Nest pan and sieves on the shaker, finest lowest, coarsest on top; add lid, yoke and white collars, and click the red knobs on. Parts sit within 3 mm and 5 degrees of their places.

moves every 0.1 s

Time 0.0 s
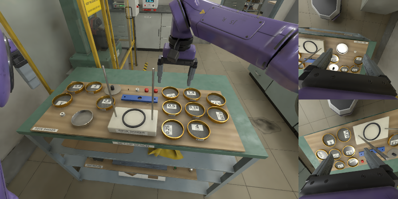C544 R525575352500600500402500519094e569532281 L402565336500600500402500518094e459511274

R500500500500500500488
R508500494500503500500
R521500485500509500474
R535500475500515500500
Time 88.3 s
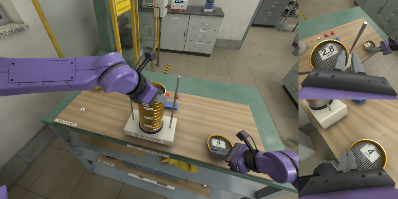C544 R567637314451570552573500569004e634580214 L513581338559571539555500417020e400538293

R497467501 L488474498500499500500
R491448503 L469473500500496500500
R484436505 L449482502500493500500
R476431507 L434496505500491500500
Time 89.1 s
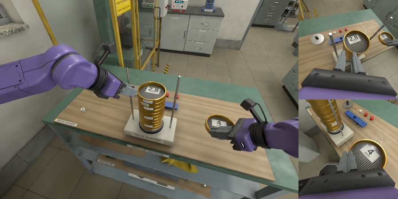C544 R556602318451571551572500569004e634569224 L485578343553570548567500426020e381551280

R468430511 L447534543499489501500
R467430510 L453535551500489501500
R467429510 L458535555500489501500
R467429510501499500500 L463535559500489500500
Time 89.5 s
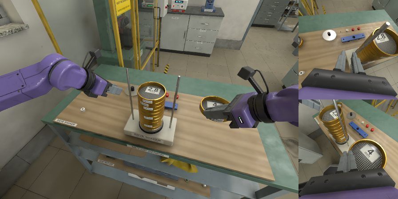C544 R546580321451571551572500569004e631554234 L469588358547571553575500434020e377558278

R468429510 L465534560500489500500
R468429510 L466534561500489500500
R466431511 L466534562501489501500
R459438513 L466534562501489501500
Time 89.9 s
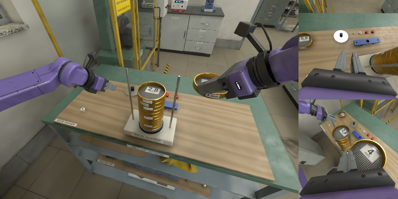C544 R536558325451571550572500570004e622540242 L459598377541571557582499443020e380558283

R451449515501499501500 L466534562501489501500
R441466519 L467534562501490500500
R433483521 L467534562501490500500
R429498523500499500500 L467534562501489500500
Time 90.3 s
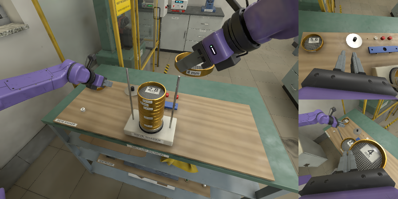C544 R520545331451571550571500570004e609529252 L449609396534571561588500452020e386558292

R429509523 L467533562501489500500
R440529520501499500500 L467533561501489500500
R453547516501499501500 L467533561501489500500
R468561511 L469533559501490500500
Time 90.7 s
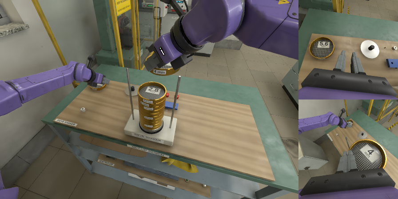C544 R500551338451571550571500571004e596525263 L439620416527571565593499462020e397563302

R478565507 L472532555501490501500
R487558504 L479531542
R492545502 L485527527501495500500
R496527500 L492519514501497500500
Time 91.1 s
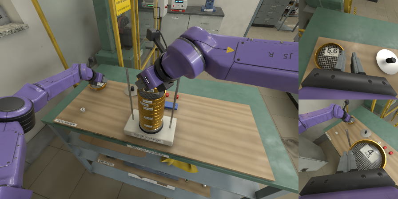C544 R494570340450571549570500571004e593528269 L431629430521571567595500470020e409573311

L496510506
hold
R501502499
hold
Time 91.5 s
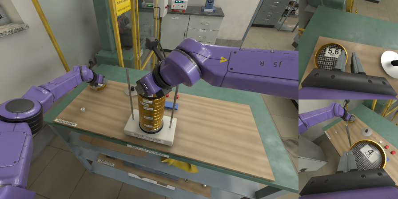C544 R493573340450571550570500571004e593529270 L430632432520571568596500471020e411575313

hold
R501503500
R501506500 L500501500
R501508500 L500507500
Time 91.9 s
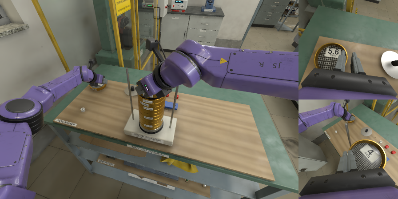C544 R493574340450571550570500571004e593529270 L430632432520571568596500471020e411576313

R500508500 L500513501
R500507500 L500516501
R500505500 L500514501
L500509500
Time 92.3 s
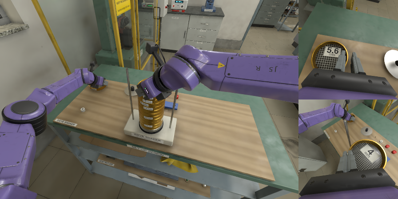C544 R493576340450571550570500571004e593530270 L430636432520571568596500471020e413578313

hold
hold
R500501500500500500516 L500500500500500500480
hold
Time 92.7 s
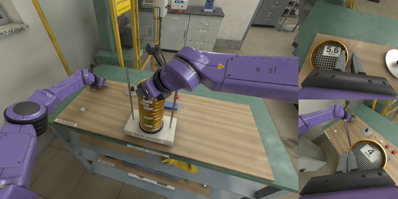C544 R493576340449570550570500571020e593530270 L430637432520571568596500471013e413579313

hold
hold
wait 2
R505485496 L501485498
R512473492500499499505 L503470495
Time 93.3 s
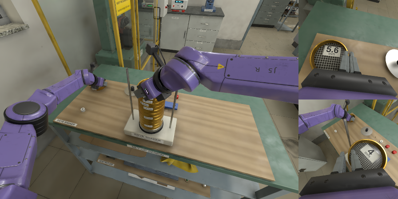C544 R493576340449571550570500571020e594530270 L430637432520571568596500471005e413578313

R530474483499498498500 L509456482500502500500
R547485475498497498504 L516452467500505500500
R560504472498496498500 L523455453500507500500
R565520473497495498504 L528461444500508500500
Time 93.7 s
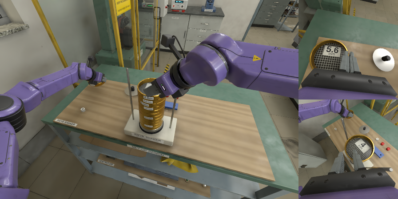C544 R505570334449572548568500573029e604531263 L434623425523570567595500468005e403567308

R565534480497495497500 L531465440499509500500
R562542490497495497504 L531467438499509500500
R556546506497495497500 L531467438499510500500
R551548523497495497504 L531468438499510500500
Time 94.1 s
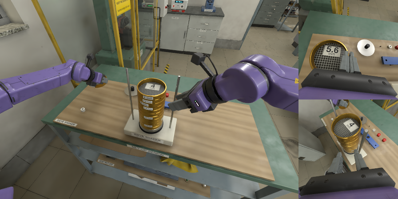C544 R525581330449574543564500577037e619542254 L443612406528571565591500460005e390559296

R545548536497496496500 L531468439500510500500
R541548545497496496504 L531468439500509500500
R538547549498496497500 L531468439500509500500
R536547551498496497503 L531467438499509500500
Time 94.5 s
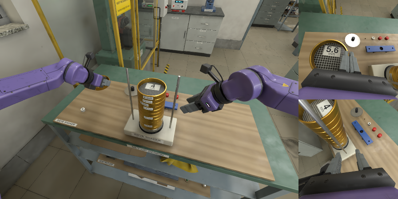C544 R538596342449577538560500580045e621550257 L452602387535570562587500451005e382557286

R534547552499496497500 L532466438499510500500
R533547553499496497504 L531466438499510500500
R532547554499496497500 L531467439500510500500
R532546554499497497503 L530467439500509500500
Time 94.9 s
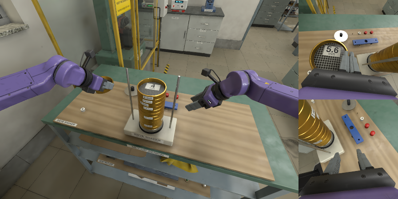C544 R549611358450580534556500583052e617557267 L461591367541570558582500443005e378559278

R531545553499497497500 L530467439500509500500
R528544549499497497500 L531467438500509501500
R521539538 L531467438500510501500
R514533525 L531467438499510501500
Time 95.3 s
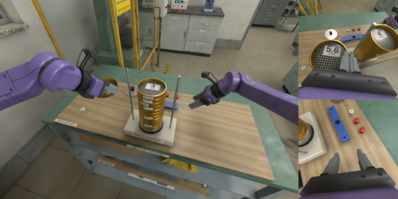C544 R558624374451582530553501585055e609566278 L471581348546570554576500435005e376558274

R508521513 L534467441499510500500e504486499
R503510506501500499500 L539467444500510500500e509480505
L548470454500510500500
L557474466500510500500
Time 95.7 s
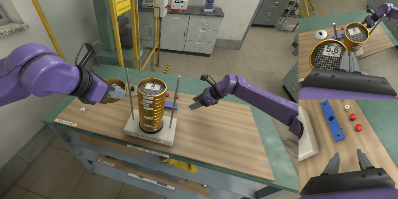C544 R560630377451582530552500585055e607569280 L482571331551571549569500428005e378553275

R501501501500500500500 L565482484500510500500
L568490501500510500500
L564496519500510499500
R500500500 L556499531500510499500
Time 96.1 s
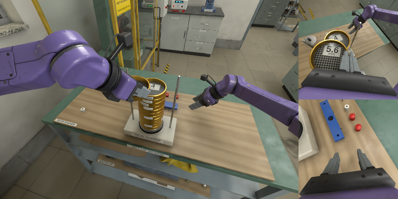C544 R560630377451582530552500585055e607569280 L501566329555571544562501421005e391538284

L542503532500508499500
L528506526500506499500
L516506516
hold
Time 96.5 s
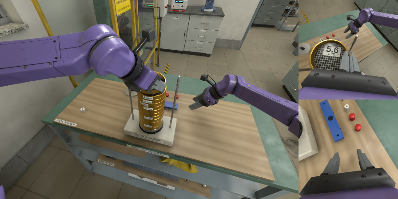C544 R560630377451582530552500585055e607569280 L512568337558571539556500417005e400536291

hold
hold
hold
L500503501
L500506500
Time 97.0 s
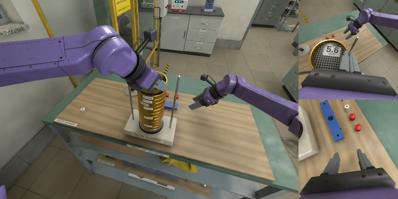C544 R560630377451582530552500585055e607569280 L513569338559571539555500417005e401536292

L500509500501500500500
L500509500
L500508500
L500506500500500500515
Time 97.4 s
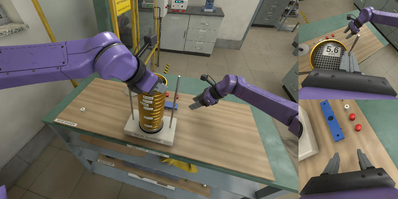C544 R560630377451582530552500585055e607569280 L513571338559571539555500417005e401536292

hold
hold
hold
hold
hold
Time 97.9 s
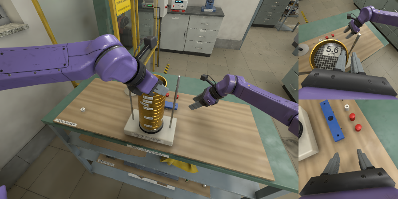C544 R560630377451582530552500585055e607569280 L513572338559571539555500417020e400537293

L497486498
L494473501500500500503
L487470518500498500500
L480477538500496500503
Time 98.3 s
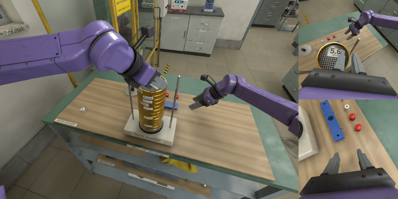C543 R560630377451582530552500585055e607569281 L511565341559571540556500417026e400536292

L475485557500494500500
L472491567500492500503
L470494570500492500500
L470495570500492500503
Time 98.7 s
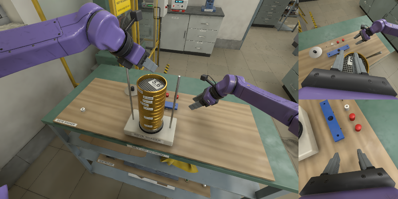C544 R560630377451582530552500585055e607569280 L503562361556571544562499422032e401538294

L470497570500492500500
L470499571501491500500
L470506571501491500500
L470513570501491500504
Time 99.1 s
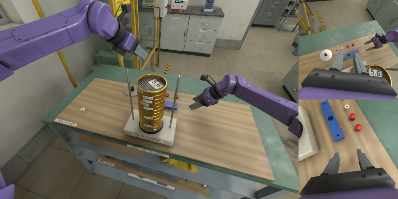C544 R560630377451582530553500585055e607569280 L494562383552571548569499427036e405540299

L472522567501492500500
L473531563501492500500
L476542557501493500500
L478551551501494500500
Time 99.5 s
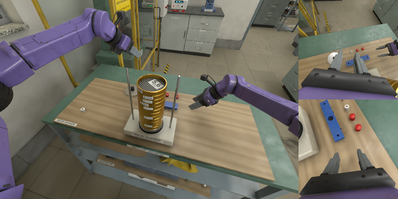C544 R560630377451582530553500585055e607569280 L486572402548571552574499433036e411545305

L482559543501495500500
L485565535501496500500
L488570527501496500500
L490572523
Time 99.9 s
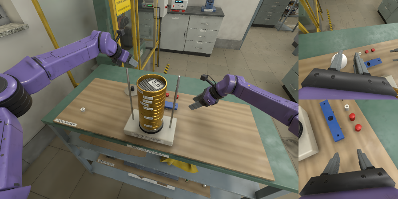C544 R560630377451582530552500585055e607569280 L481592414545571554577500436036e414554310

L492573520500497500500
L492573519
L493572517500498500500
L494569515501498500500
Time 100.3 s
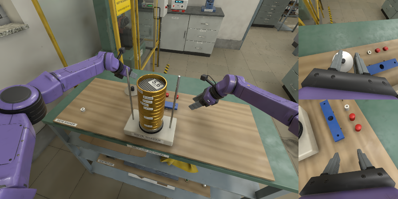C544 R560630377451582530552500585055e607569280 L479615420544571555578499438036e417565314

L495557511
L497543507
L499526503
hold
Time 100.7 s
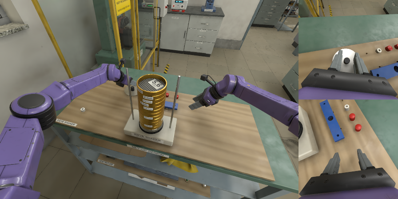C544 R560630377451582530552500585055e607569280 L478628422544570556579500439036e420574316

hold
hold
hold
L500504500
L500508500
